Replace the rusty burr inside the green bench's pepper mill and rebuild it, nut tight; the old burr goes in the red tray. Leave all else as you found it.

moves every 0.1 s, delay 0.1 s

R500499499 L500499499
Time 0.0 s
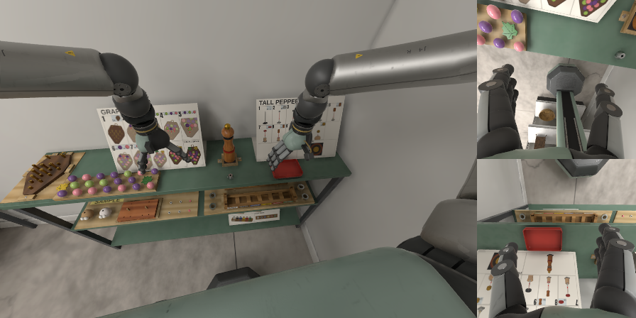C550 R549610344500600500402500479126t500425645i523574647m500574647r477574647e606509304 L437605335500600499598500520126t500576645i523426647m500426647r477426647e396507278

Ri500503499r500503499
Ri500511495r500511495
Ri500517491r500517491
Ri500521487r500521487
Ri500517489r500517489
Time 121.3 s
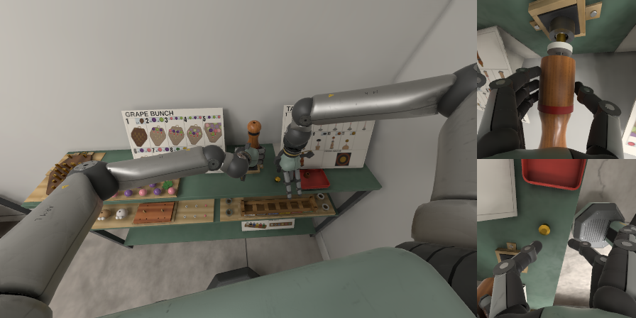C550 R548635344500600500528500404041t500468645i523598633m500527646r477602629e606529313 L516625367528555578406501533052t500536645i523468647m500466646r477470647e416577296

R498498517t500502500i500504496m500501500r500500501 L499507499
R499499511i500504496 L500508498
R499499504i500504496 L500509498
L499511498
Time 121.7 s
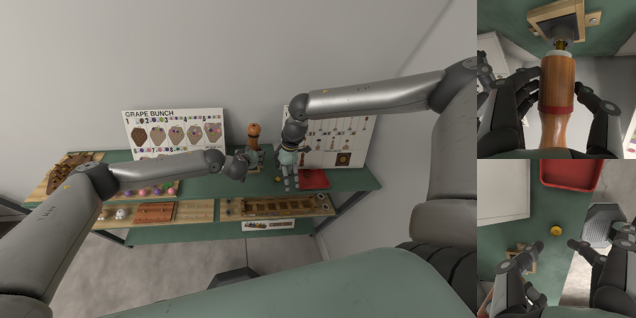C550 R547635350500600500528500404038t500470645i523598634m500526646r477602629e603529315 L516628367528555578406501533052t500536645i523468647m500466646r477470647e417577296

L499511499
L499511499
L499511499499500500500
Ri500504497 L499512499e504500501
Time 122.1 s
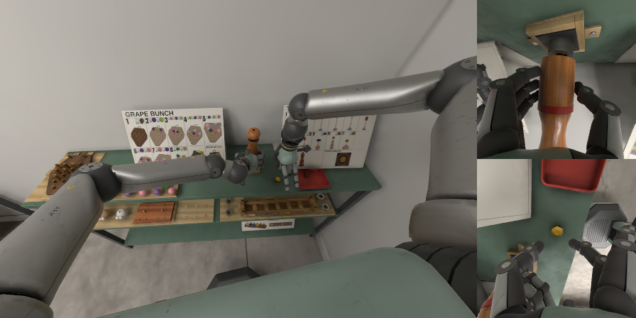C550 R547635350500600500528500404040t500470645i523597634m500528646r477602629e602529315 L516634367528555578406501533052t500536645i523468646m500466646r477470647e417578296

L499511499
L499513498
Ri500504496 L499515498
L499511500r500515496
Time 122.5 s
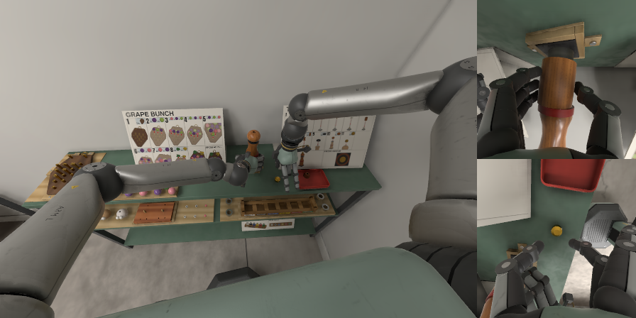C550 R547635351500600500528500404040t500470645i523599632m500528646r477602629e602529316 L516638367528556578406500533052t500535645i523469646m500466646r477469647e418579297

Ri500504497 L499505499
Ri500503498 L499504498
Ri500504497
Ri500501499
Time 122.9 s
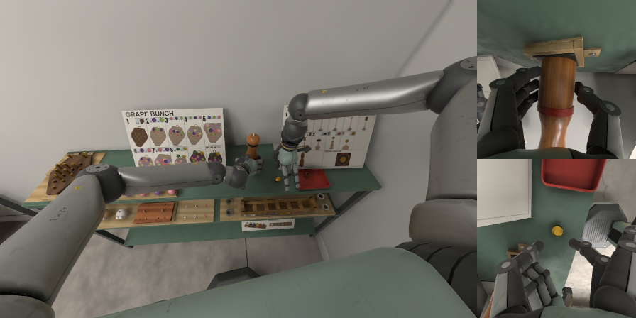C550 R547635351500600500528500404040t500470645i523601630m500528646r477602629e602529315 L516641368528556578406502533052t500536645i523469646m500466646r477469646e419579296

hold
hold
hold
R499506499e498509503
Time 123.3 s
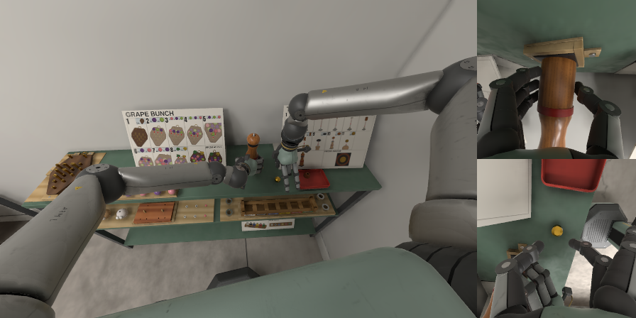C550 R547635351500600500528500404040t500470645i523602629m500528646r477602629e602529315 L516641368528556578406502533052t500536645i523469646m500466646r477469646e419579296

R499513499e500517504
R499519499e498518505
R499521500
R499520499
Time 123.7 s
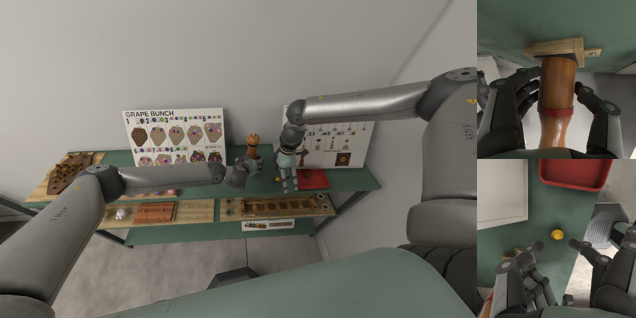C550 R547641351500600500528500404040t500470645i523602629m500528646r477602629e602534316 L516641368528556578406502533052t500536645i523469646m500466646r477469646e419579296

R499517499t500501500m500499500
R499514498t500505500m500496500
R499510499500500500500
R499505499m500496500
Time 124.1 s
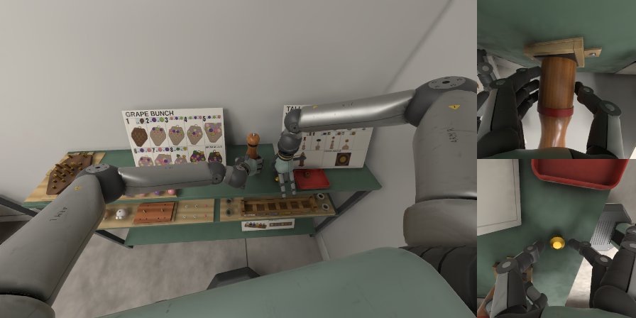C550 R547649351500600500528500404036t500472645i523602629m500526646r477602629e601538318 L516641368528556578406502533052t500536645i523469646m500466646r477469646e419579296

Rt500505500m500496500
Rm500496500
R500499499t500504500m500496500
Rt500504500m500496500
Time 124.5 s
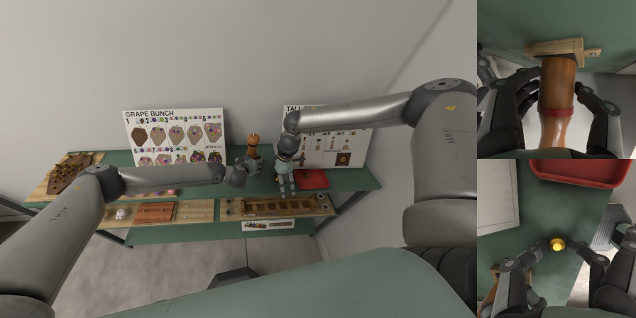C550 R547650351500600500528500404026t500477645i523602629m500521646r477602629e601539318 L516641368528556578406502533052t500536645i523469646m500466646r477469646e419579296

Rt500504500m500496500
Rt500501500m500499500
Rt500505498i500498502m500492497r500498502
Rt500509496i500495504m500485494r500494505
Rt500512495i500494505m500481492
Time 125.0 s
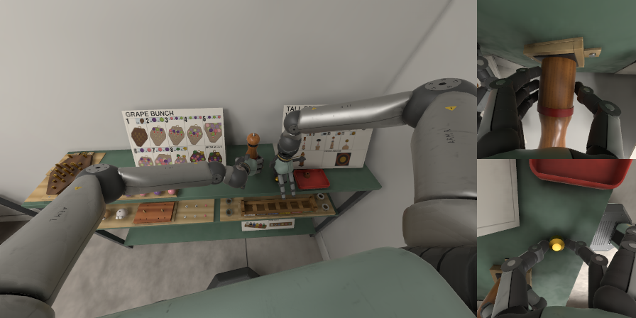C550 R547650351500600500528500404022t500480645i523602630m500519646r477602630e601539318 L516641368528556578406502533052t500536645i523469646m500466646r477469646e419579296

R500499500i500494505m500482493r500494505
Ri500494505m500482493r500494505
Ri500494505r500493505
Ri500493505r500493505
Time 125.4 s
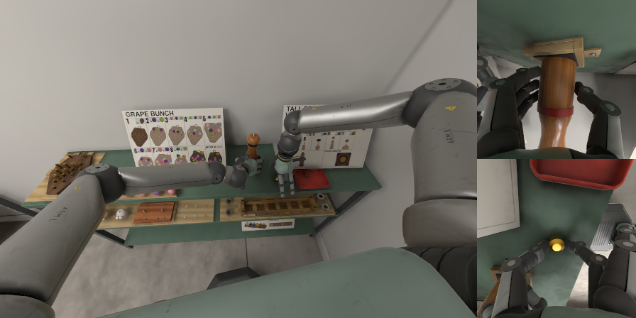C550 R547650351500600500528500404020t500481644i523595636m500519646r477595636e601539318 L516641368528556578406502533052t500536645i523469646m500466646r477469646e419579296

Rr500493504
Rr500493504
R499495500i500498501r500494504
R499488500i500498501r500494503
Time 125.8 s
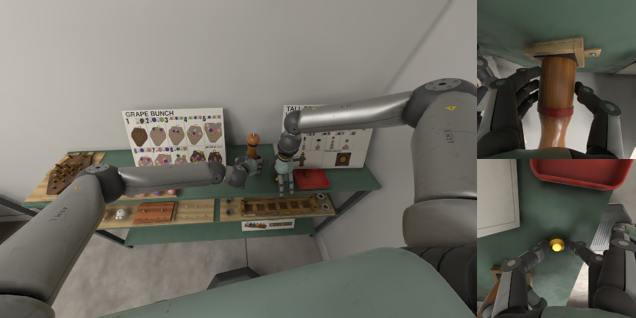C550 R547650351500600500528500404020t500481644i523589640m500519646r477586641e601539318 L516641368528556578406502533052t500536645i523469646m500466646r477469646e419579296

R497477499500499500500i500498501
R494465499500497500500i500497502r500498501
R490455500500495499500i500496502r500497501
R487449501500494499500e492472498
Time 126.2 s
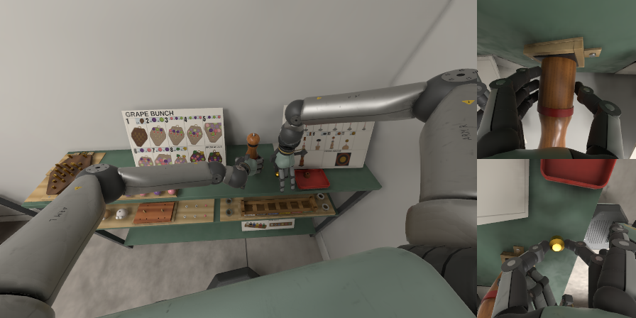C550 R545638351500600500531500405020t500481644i523586642m500519646r477581644e602535317 L516641368528556578406502533052t500536645i523469646m500466646r477469646e419579296

R485446501500494500500e491470497
R485447501500494500500i500498501r500498501e492472496
R485446501499493500500i500497501e487467495
R485446501499492500500e483463494
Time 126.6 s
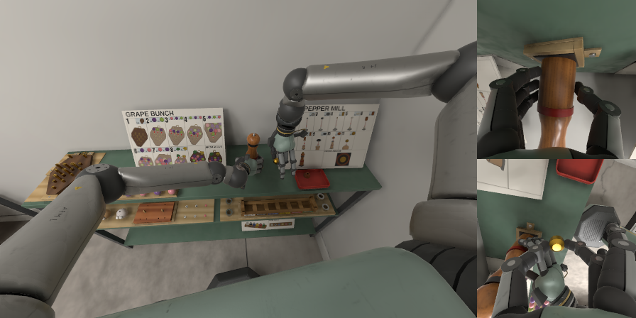C550 R539616352500600500540500408020t500481644i523583643m500519646r477578645e599522315 L516641368528556578406502533052t500536645i523469646m500466646r477469646e419579296

R485447502500490500500e480460491
R484449503500487500500i500497501e478462490
R485454504500484500500e478470492
R486464504500483500500e480479495
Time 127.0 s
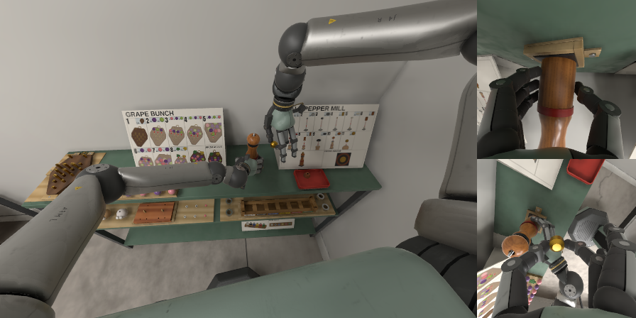C550 R533593353500600500555500416020t500481644i523579645m500519646r477577645e593506311 L516641368528556578406502533052t500536645i523469646m500466646r477469646e419579296

R489477504500482500500
R492487505500481500500
R494493505500481500500
R494499505500482500500 Li500512498
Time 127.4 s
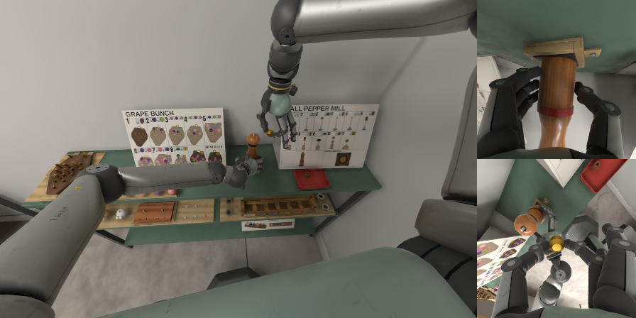C550 R529584355500600500576500435020t500481644i523578645m500519646r477577645e586499309 L516641368528556578406502533052t500536645i523469646m500466646r477469646e419579296

R495501505500482500500
R495502504500481500500
R495502505500481500500
R495502505500481500500
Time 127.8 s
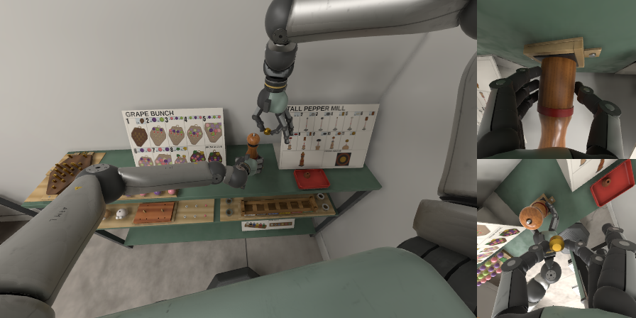C550 R526585358500600500591500458020t500481644i523578645m500519646r477577645e583498309 L516641368528556578406502533052t500536645i523469646m500466646r477469646e419579296

R495501505500481500500
R495501505500481500500
R494501504500482500500
R495502504501482500500
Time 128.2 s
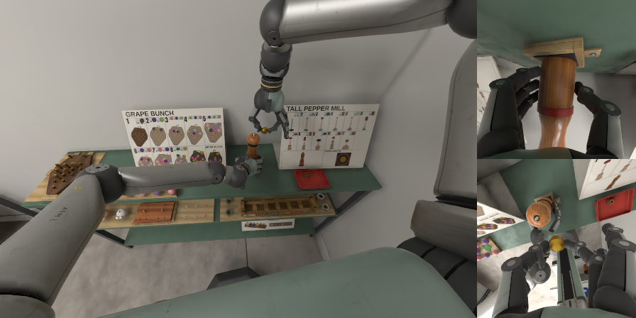C550 R524586360500600500599500486020t500481644i523578645m500519646r477577645e579497310 L516641368528556578406502533052t500536645i523469646m500466646r477469646e419579296

R495501505501482500500
R495501505500481500500
R495501505500481500500
R495502505500482500500
